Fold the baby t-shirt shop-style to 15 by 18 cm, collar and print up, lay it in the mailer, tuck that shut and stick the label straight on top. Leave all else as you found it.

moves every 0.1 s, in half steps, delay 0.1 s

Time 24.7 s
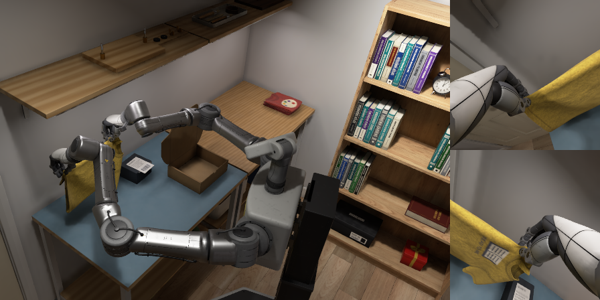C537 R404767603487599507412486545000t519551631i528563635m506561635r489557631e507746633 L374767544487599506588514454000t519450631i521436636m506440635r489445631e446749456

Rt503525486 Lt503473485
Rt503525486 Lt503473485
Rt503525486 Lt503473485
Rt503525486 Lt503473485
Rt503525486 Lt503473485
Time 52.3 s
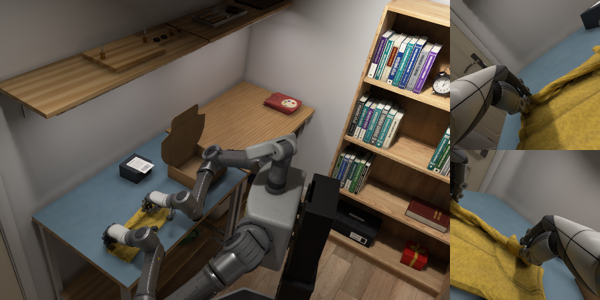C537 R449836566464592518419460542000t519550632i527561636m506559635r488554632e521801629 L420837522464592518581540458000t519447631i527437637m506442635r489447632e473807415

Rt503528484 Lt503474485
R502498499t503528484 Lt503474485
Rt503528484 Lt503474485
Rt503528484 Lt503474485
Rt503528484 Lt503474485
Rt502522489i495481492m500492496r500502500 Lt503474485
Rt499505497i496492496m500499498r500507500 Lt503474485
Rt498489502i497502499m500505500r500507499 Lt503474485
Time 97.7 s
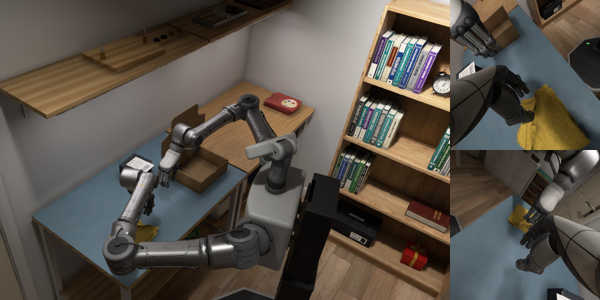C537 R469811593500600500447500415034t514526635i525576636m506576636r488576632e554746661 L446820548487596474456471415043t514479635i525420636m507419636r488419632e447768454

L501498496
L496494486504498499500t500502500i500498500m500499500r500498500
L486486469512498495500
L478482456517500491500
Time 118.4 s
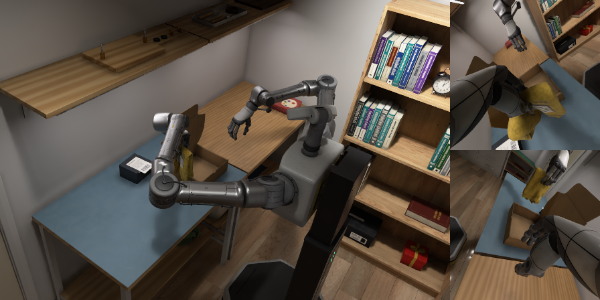C537 R551799680500600499419499441053t513516634i525586636m507585636r488585632e653735710 L480783613499600499444499417004t517458634i525439636m506438636r488445631e472747507

Lt502483494
Lt502483494
Lt502483494
Lt502483494
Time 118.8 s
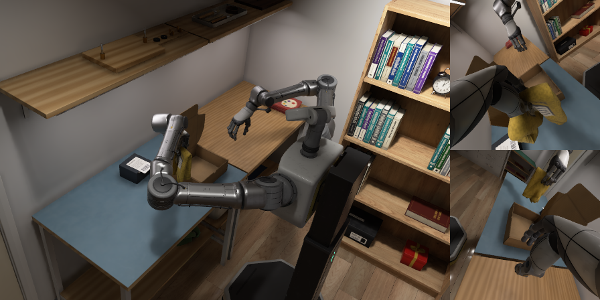C537 R550799679500600500419500441053t513516634i525586636m507585636r488585632e654735710 L479783612500600500444500417004t517458634i526439636m506438636r488445631e472747508

Lt502483494
Lt502483494
Lt502483494i497512496
Lt502483494
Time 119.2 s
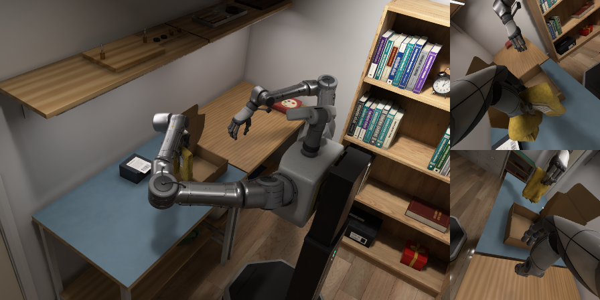C537 R550799679500600500419500441053t513516634i525586636m507585636r488585632e655735711 L479783613500600500444499417004t517458634i526439636m506438636r488445631e472747508

Lt502483494
Lt502482493m500506497r500501500
Lt502482493
Lt502482493
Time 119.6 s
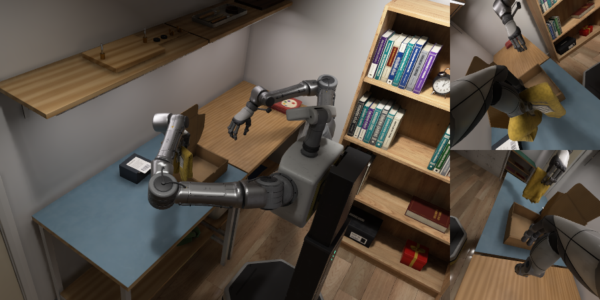C537 R550799679500600500419500441053t513516634i525586636m507585636r488585632e654735711 L479783612500600500444499417004t517459634i525440636m506438635r488445631e472747508

Lt502482494
Lt502482494m500506498
Lt502482494
Lt502482493
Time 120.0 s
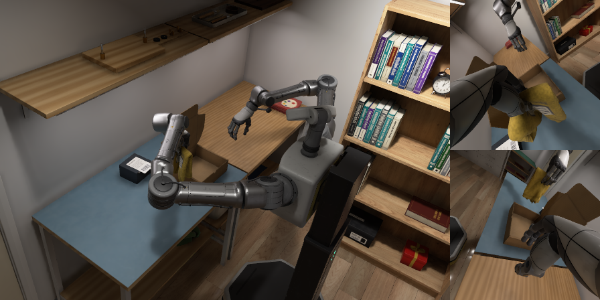C537 R550799679500600500419500441053t513516634i525586636m507585636r488586632e654735711 L479783612500600500444499417004t517458635i525439636m507438636r488445631e472747508

Lt502482493i498513495r500501500
R501496504 L501504498t502482493
R496488520 L498518499t502482493
R495484532500498500500t500499500r500501500 L498530501t502482493
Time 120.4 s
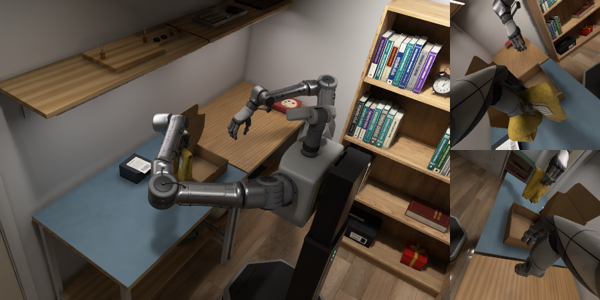C537 R550798681500600500419500441053t513516634i525586636m507585636r488585632e654735710 L479785613500600500444499417003t517458634i525440636m507438636r488446631e472748508

R494482534 L497534503t502482493
R494482534500498500500 L498532506t502482493
R494482534 L501528504t502482493
R495484532502498501500i500501500m500501500r501501500 L503526505502498501500t502482493
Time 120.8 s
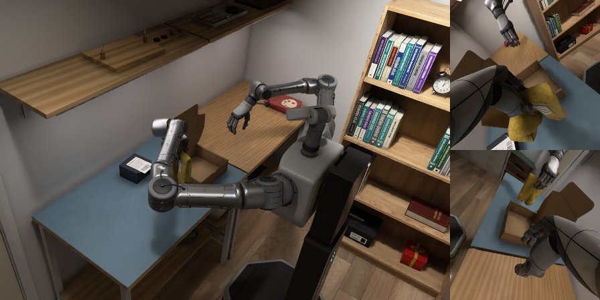C537 R548795688500600499420500440053t513516634i525586636m507585636r488586632e654735711 L478791614500600499444499417003t517459634i525440636m507438636r488446631e472751509

R495484530502496501500 L503524505t502482493
R496484528r500501500 L506520508t502481493
R494484527 L509518513498500501500t502481493
R494486527500498500500t500499500 L511516518495500503500t502481493
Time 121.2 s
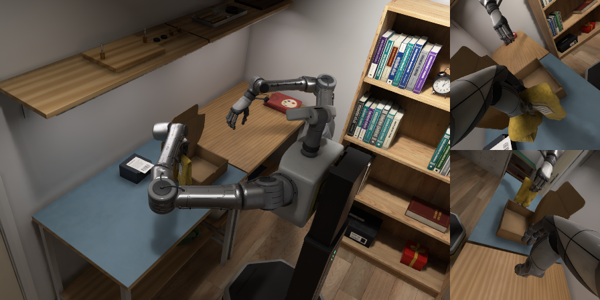C537 R547792695500600500421500438054t513516634i525586636m507586636r489587632e653735711 L479796616500600500445500417004t517459634i525440636m507438636r488446631e472755510

R496488526 L514512523495500503500t502482493
R497488524500498500500 L519510527497500503500t502482493
R498488520 L523510530496500505500t502481493
R497488518502498501500i500501500m500501500r500501500 L526510533496500505500t502481493
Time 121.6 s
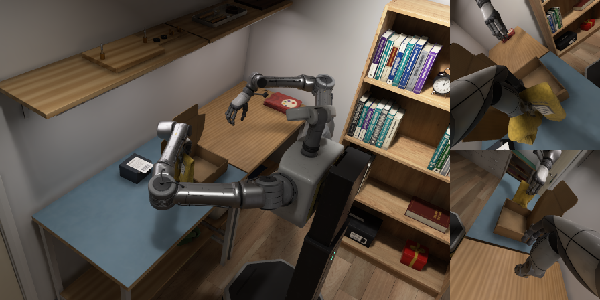C537 R546790701500600499422499437055t513515634i525586636m507586636r488587632e651735711 L483800622497600496445495417004t517459634i525440636m507438636r488446631e471756518

R497488518 L526510533495500503500t502481493e500500548
R497490518500498500500t500499500 L526510533495500503500t502481493e501496546
R497490516 L524510532497500503500t502481493
R499492512500498500500 L523514530497500503500t502481493
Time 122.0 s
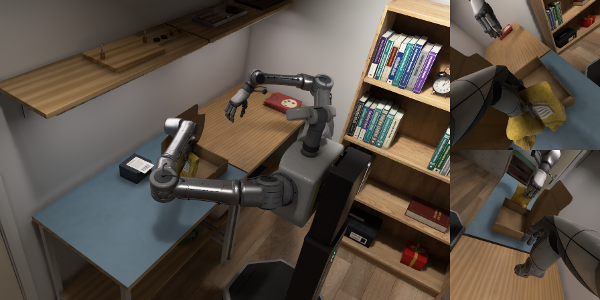C537 R545788705500600499423499436056t513515634i525587636m507587636r488588632e649735712 L487802629495600492445491417004t517459634i525440636m507438636r488446631e471755525

R499492510 L521516527496500505500t502481493
R500494508502498501500i500501500m500501500 L521518527494500505500t502481493
R498494506 L521518527494500505500t502481493
R499494504500498500500 L521520527494500505500t502481493
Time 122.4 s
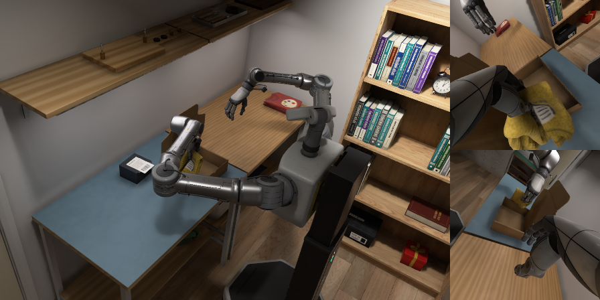C537 R545787708499600500424500435057t513514634i525588636m507588636r488588632e648736712 L492807636492599487445485418004t517459634i525440636m507438636r488446631e472757536

R500494500500496500500 L520520525494500505500t502481493
R501496498 L520520525494500505500t502481493
L520520525494500505500t502481493
L520522525494500505500t502481493
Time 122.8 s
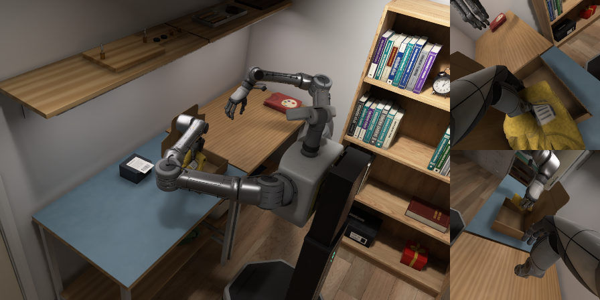C537 R544787708499600500425499434057t513514634i525588636m507588636r488588632e647736712 L495811641489598483446480418004t517459634i525440636m507438636r488446631e474758542

L520524525494500505500t502481493
L518522522496500505500t502481493
L517522520497500503500t502481493
L517522520497500503500t502481493
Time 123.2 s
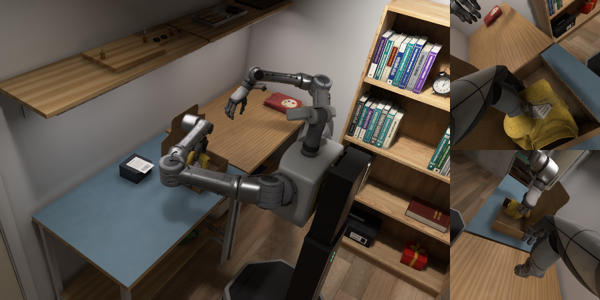C537 R544787708499600500425499434057t513514634i525588636m507588636r488588632e647736712 L499816647486597479446475419004t517459634i525440636m507438636r488446631e476759551

L517524520497500503500t502481493
L515524519497500503500t502481493
L515524519497502503500t502481493
L513524519497500503500t502481493
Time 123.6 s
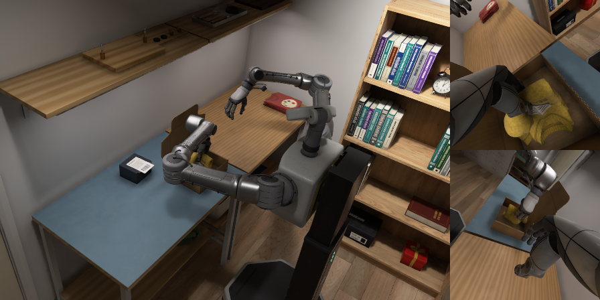C537 R544787708499600500425500434057t513514634i525588636m507588636r488588632e647736712 L502822652484596476447471420004t517459634i525440636m507438636r488446631e479762559

L514526517497500503500t502481493
L511520512t502481493
L507510504t502481493
Lt502481493
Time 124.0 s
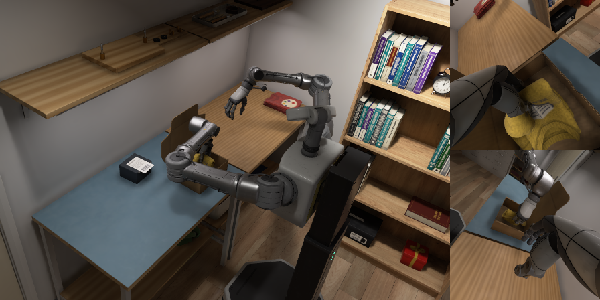C537 R544787708499600500425499434057t513514634i525588636m507588636r488588632e647736712 L504827655483595474447469421004t517459634i525440636m507438636r488446631e482764563

Lt502481493
Lt502481493
R501498498 Lt502481493
Lt502481493
Lt502481493
L502500501t502481493
